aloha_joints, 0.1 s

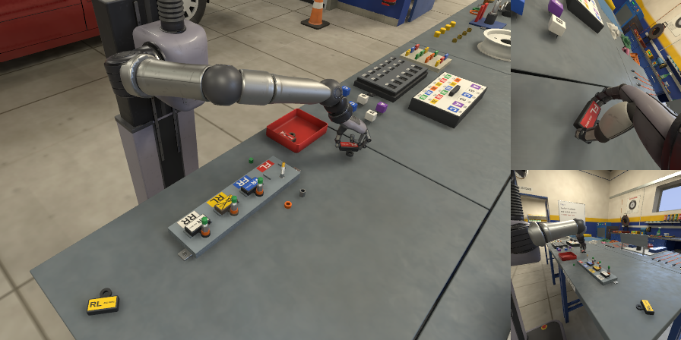R joints 103 -10 68 68 87 43 -137, 511 254 890, -1 0 -100, 74 68 0, 52, tips 12 6 105, 20 70 105, 6 71 105, -9 34 52. Torso joints 714. Base. Camera 852 -548 1524, -49 55 -68, 72 69 4
[1.802, -0.179, 1.192, 1.180, 1.515, 0.754, -2.384, 0.64, 0.012, 0.006, 0.105, 0.020, 0.070, 0.105, 0.006, 0.071, 0.105, -0.009, 0.034, 0.052, 0.714, 0.000, 0.000, 0.000]

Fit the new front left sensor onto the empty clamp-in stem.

[1.863, -0.162, 1.256, 1.177, 1.582, 0.823, -2.441, 0.46, 0.013, 0.016, 0.104, 0.020, 0.065, 0.105, 0.005, 0.065, 0.104, -0.009, 0.034, 0.050, 0.714, 0.000, 0.000, 0.000]
